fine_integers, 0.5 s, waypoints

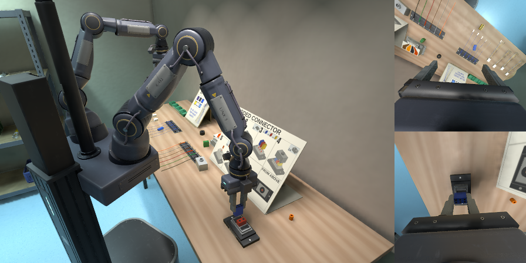R 131 -586 90, -11 -5 -99, 88 -46 -7, 29. L 510 62 369, 0 0 -100, 0 100 0, 110. Base. Camera -399 -830 669, 71 54 -46, 59 -81 -4
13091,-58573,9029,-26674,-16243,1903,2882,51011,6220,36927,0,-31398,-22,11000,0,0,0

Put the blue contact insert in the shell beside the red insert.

13072,-58590,7826,-26694,-16212,1939,52,51051,6202,36967,10,-31400,-25,11000,-27,-4,0
